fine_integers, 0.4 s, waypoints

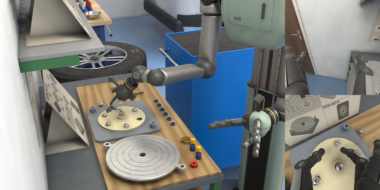R 517 -454 103, 37 -54 -76, -78 -62 7, 41, tips 0 -30 145, 23 102 129, 0 29 147, -23 102 129. L 578 262 308, 97 -21 -7, -22 -97 -11, 126, tips 0 76 145, 23 -102 129, 0 -74 147, -23 -102 129. Base. Camera 1357 813 916, -57 -69 -45, -76 65 -4
51660,-45390,10314,24034,-11176,8431,4148,0,-3020,14509,2303,10164,12947,0,2898,14660,-2303,10189,12942,57788,26216,30763,22172,-3604,20873,12610,0,7553,14500,2303,-10237,12945,0,-7409,14653,-2303,-10237,12945,0,0,0

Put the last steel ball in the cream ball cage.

50875,-52907,9514,23172,-13093,8126,4154,0,-3064,14517,2303,10208,12900,0,2864,14681,-2303,10200,12949,57766,26157,30784,22182,-3614,20877,12610,0,7576,14485,2303,-10222,12871,0,-7410,14652,-2303,-10222,12871,-3,7,-1
